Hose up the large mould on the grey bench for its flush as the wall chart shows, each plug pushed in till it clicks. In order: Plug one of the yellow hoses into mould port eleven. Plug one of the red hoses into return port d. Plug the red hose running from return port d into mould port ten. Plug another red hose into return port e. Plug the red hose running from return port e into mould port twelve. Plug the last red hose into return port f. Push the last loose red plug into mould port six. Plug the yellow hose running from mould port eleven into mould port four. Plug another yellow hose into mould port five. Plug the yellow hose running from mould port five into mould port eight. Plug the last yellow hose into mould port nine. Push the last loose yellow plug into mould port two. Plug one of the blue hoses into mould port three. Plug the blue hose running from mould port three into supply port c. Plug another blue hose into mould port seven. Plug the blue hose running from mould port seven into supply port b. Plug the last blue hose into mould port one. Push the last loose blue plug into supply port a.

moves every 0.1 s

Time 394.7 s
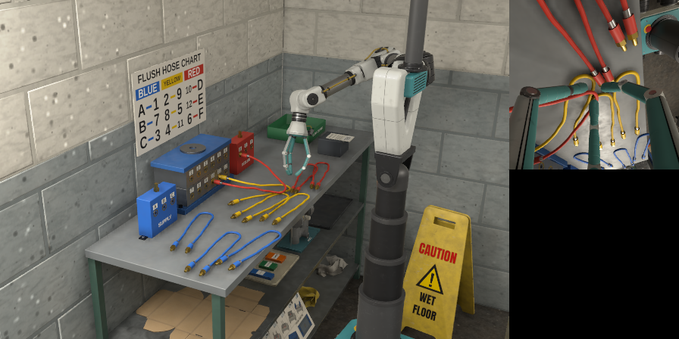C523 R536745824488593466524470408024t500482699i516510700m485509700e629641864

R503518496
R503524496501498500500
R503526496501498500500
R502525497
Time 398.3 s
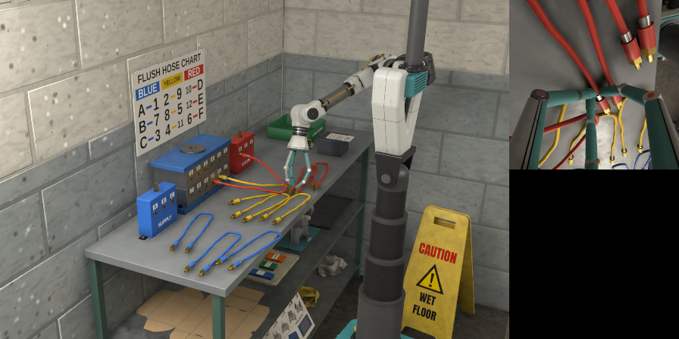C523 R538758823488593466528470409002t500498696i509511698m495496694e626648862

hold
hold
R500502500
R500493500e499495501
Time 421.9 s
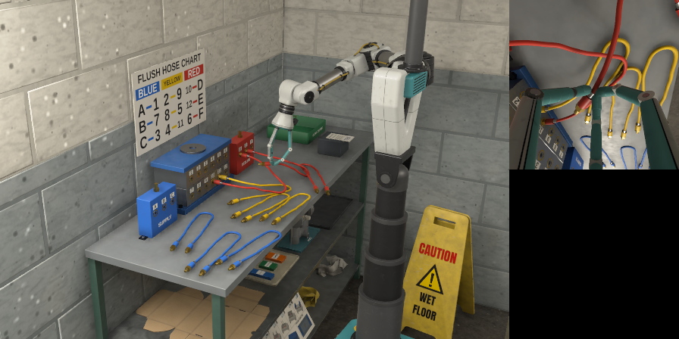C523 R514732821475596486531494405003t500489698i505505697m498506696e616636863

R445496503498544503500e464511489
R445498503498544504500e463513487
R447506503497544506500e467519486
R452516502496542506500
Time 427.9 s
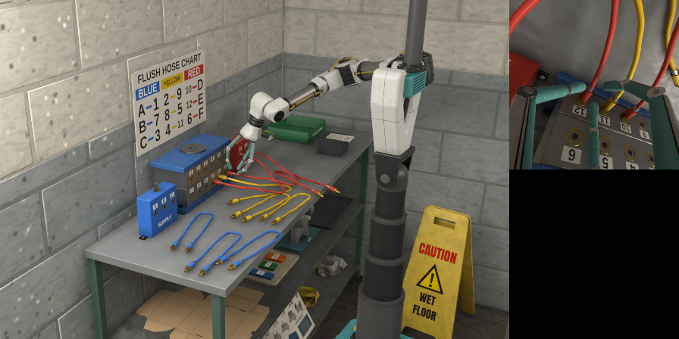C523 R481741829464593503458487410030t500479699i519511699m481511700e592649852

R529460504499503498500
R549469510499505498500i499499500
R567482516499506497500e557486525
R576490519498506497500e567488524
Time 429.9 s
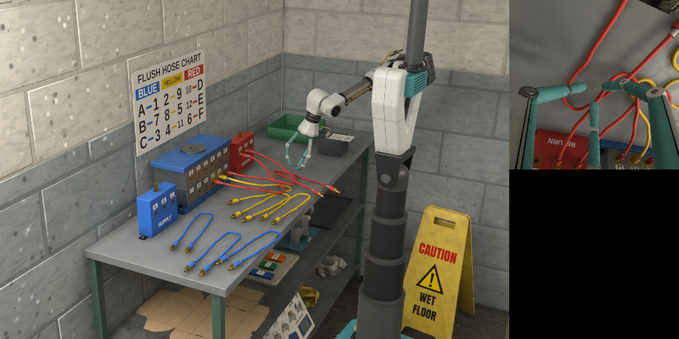C523 R541745846472596504441486420029t500479700i518510699m482511700e645643863

R491512527
R490516532499501500500
R491521527
R494523519e490504500
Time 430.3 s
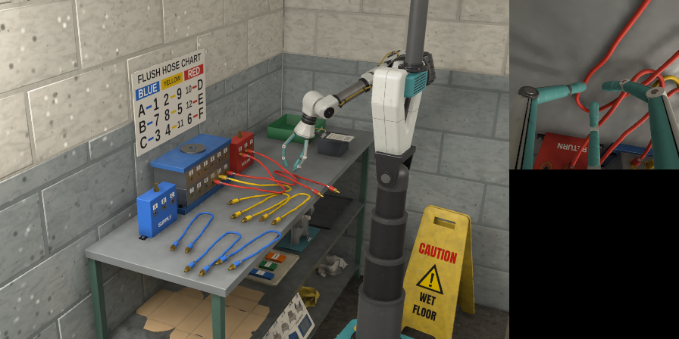C523 R538751855472596503441486421029t500479700i518510699m482511700e642644863

R497524510e491507499
R499522504
R500516500
hold
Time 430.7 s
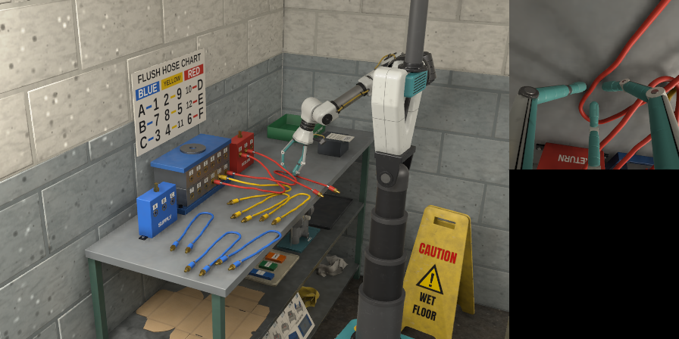C523 R538757857472596503441486421029t500479700i518510699m482511700e640646863

hold
hold
R501502498t500503500i498499500m503499500
R501505498t500505500i496498500m504498500
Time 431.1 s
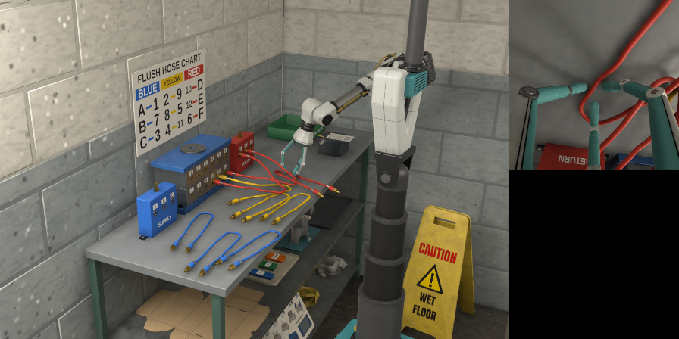C523 R538758857472596504441486421026t500481699i517510699m483510700e639647863

R501506498t500505500i496498500m504497500
R501507498t500505500i496498500m504497500
Rt500504500i497497500m504497500
Ri497497501m505498500
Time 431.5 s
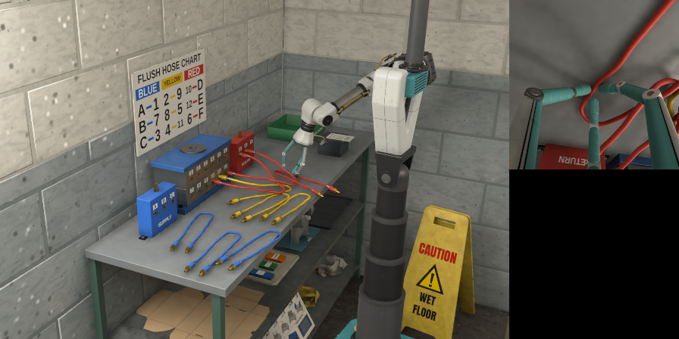C523 R538758857472596504441486421013t500488699i511508699m488507700e639647863

R500506498t500503501i498497501m505498500
Ri498497501m504498500
Rt500503501i497497501m504497500
Rt500504500m505497499
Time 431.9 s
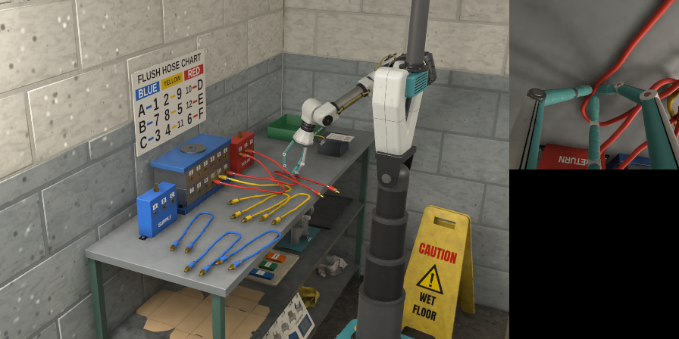C523 R538758857472596504440486421009t500490699i509507700m491506700e639647863

Rt500505500i496496500m506496499
Ri495496500
Rt500501500i499498500m503498499
Rt500515494i481487491m521488490
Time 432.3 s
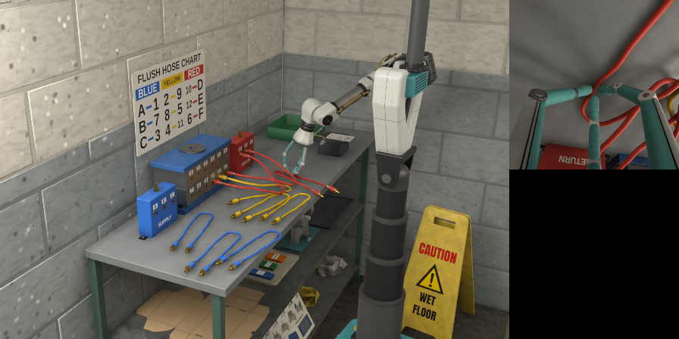C523 R538758857472596504440486421008t500490700i509507700m491505701e639647863

Rt500530486i464478479m538478478
Rt500540479i453471468m549471466
Rm548472467
Rt500538480i456473470
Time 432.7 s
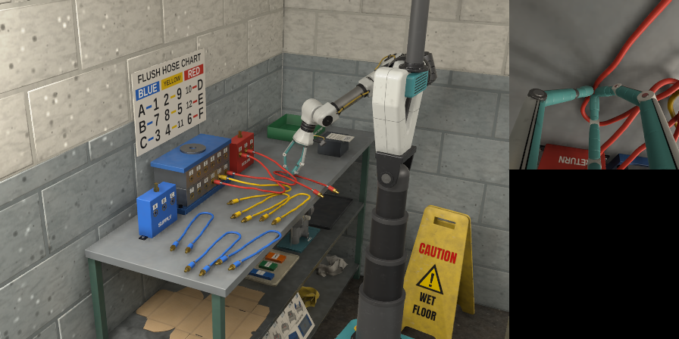C523 R538758857472596504440486421003t500492698i505505698m493504699e639647863

Rm547472468
hold
hold
hold
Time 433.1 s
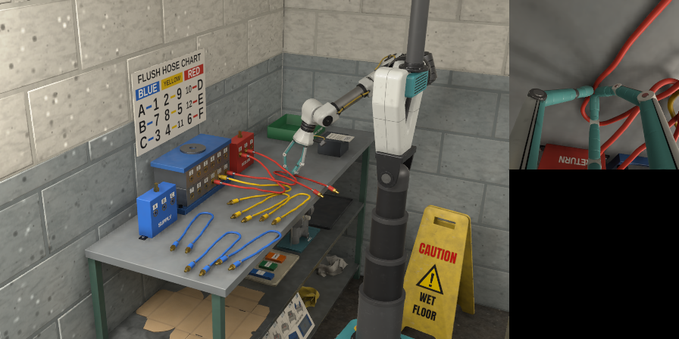C523 R538758857472596504440486421003t500492698i505505698m493504699e639647863

R501502502500502499500
R502499507500505499500
R503498518500511499500
R505497529500516499500
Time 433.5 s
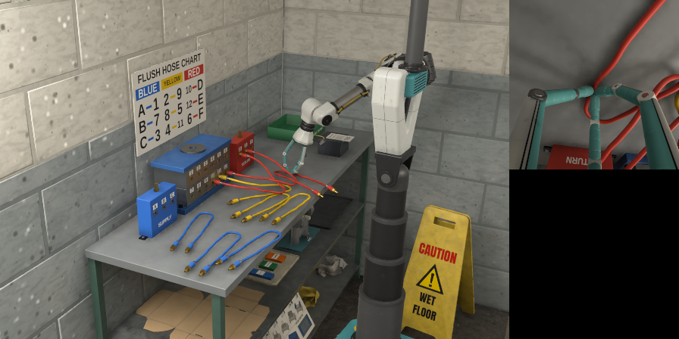C523 R538758861473596506435486425002t500492698i505505698m494505699e640647863

R506497536500521499500
R507496540500523500500
R508497541500524500500
R509497541500524500500t500531485i464478478m535476477
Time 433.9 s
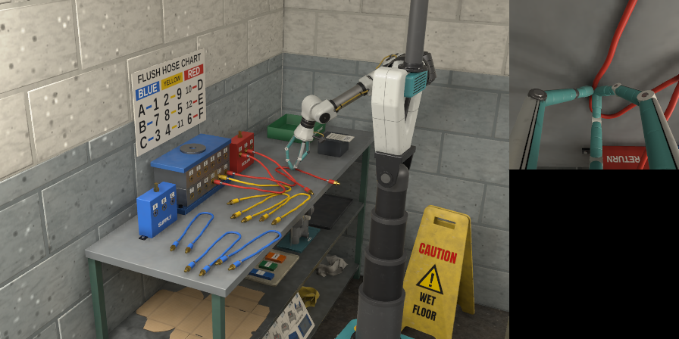C523 R541758874475596512419486444000t500492698i506504698m500505698e641647863

R510496541500524500500t500524490i472483486m524481485e500497501
R511496542500524500500t500522491i475485487m522483487
R512497542500524500500t500526489i470482484m526480484
R513497542500524500500t500529487i465480480m531477480
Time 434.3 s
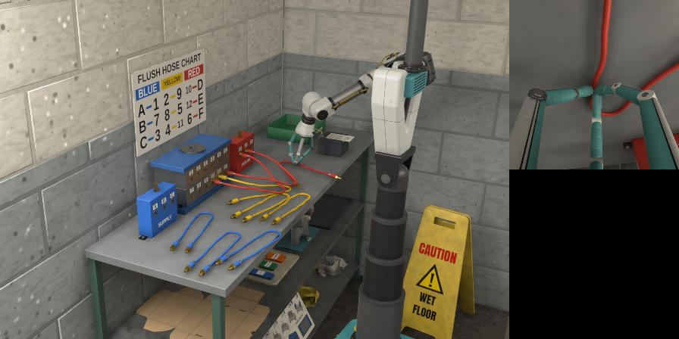C523 R544757886479596517408486464001t500492699i506504698m499506698e642646863

R516498541500524499500t500522491i473484486m523482486
R517498540501524499500t500518493i479488490m517485490
R518498538501524500500
R520498533501524500500
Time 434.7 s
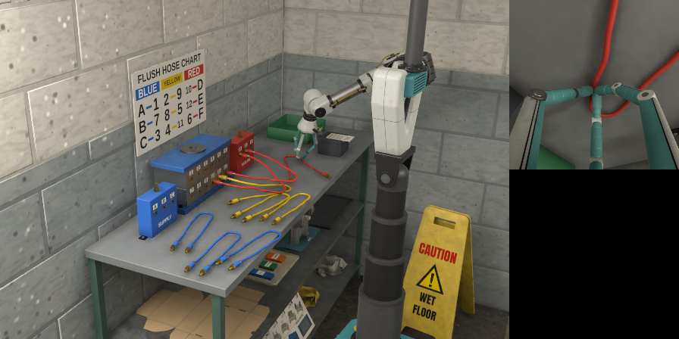C523 R551757901485596522401486493002t500492699i506504698m499505698e642646863

R524498520501522500500
R528499505501520500500
R531499489501516500500
R533499478501513500500e526494498
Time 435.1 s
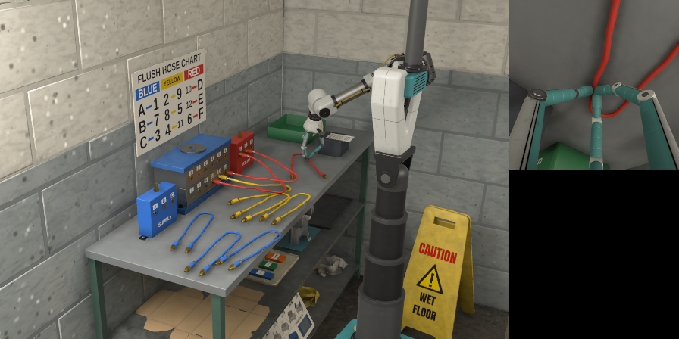C523 R559757904490596525402486512002t500492699i507504698m499505698e646646862

R534499472501510500500e530492497
R535500470500508500500
R533500473500507500500
R529500477500506500500
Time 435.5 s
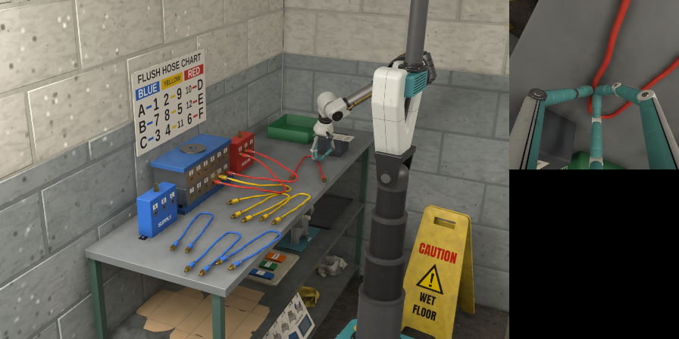C523 R571757895492596527404486523001t500492699i507504698m499505698e655644861

R519499484
R510499490499502500500
hold
R501499498
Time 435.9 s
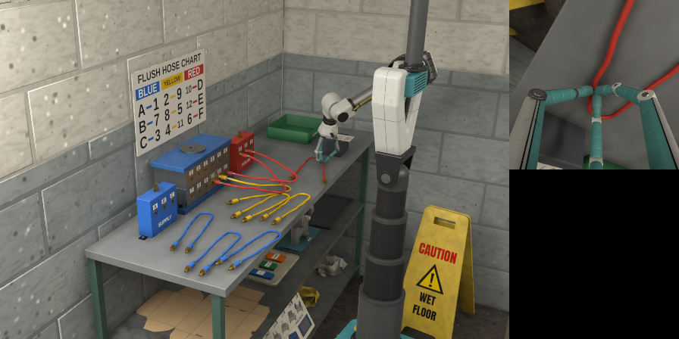C523 R574758892493596527404486526001t500492699i507504698m499505698e659643860

hold
hold
hold
hold
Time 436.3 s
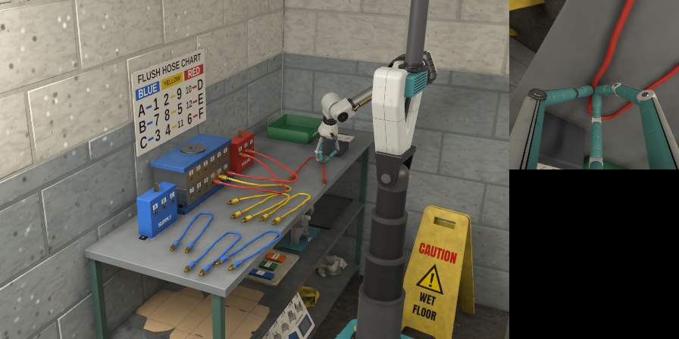C523 R574758892493596527404486526001t500492699i507504698m499505698e659643860

hold
hold
hold
hold
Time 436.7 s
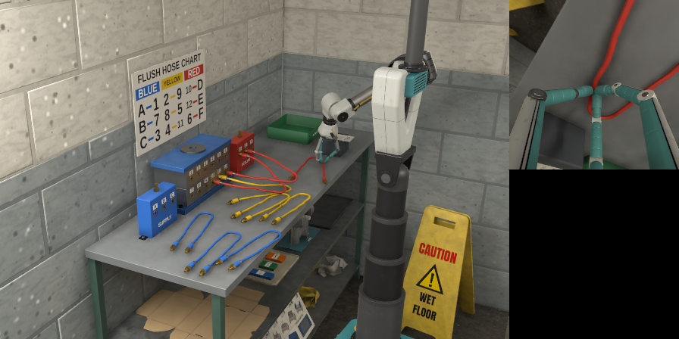C523 R574758892493596527404486526001t500492699i507504698m499505698e659643860

hold
hold
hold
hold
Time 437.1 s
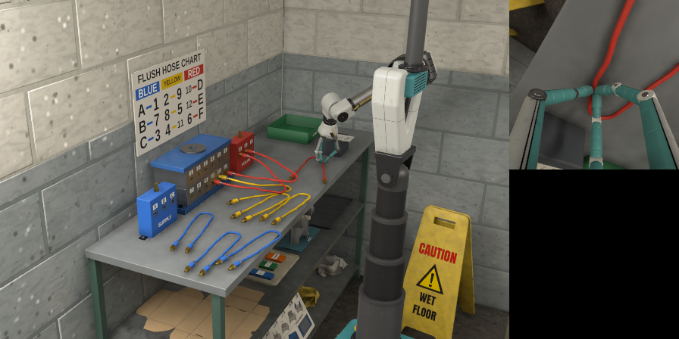C523 R574758892493596527404486526001t500492699i507504698m499505698e659643860

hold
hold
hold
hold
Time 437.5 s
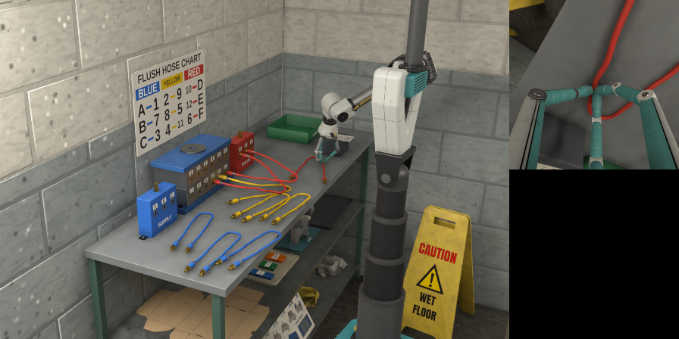C523 R574758892493596527404486526001t500492699i507504698m499505698e659643860

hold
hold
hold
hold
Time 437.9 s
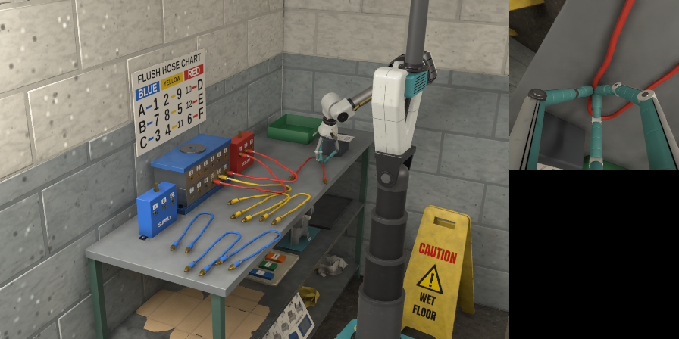C523 R574758892493596527404486526001t500492699i507504698m499505698e659643860

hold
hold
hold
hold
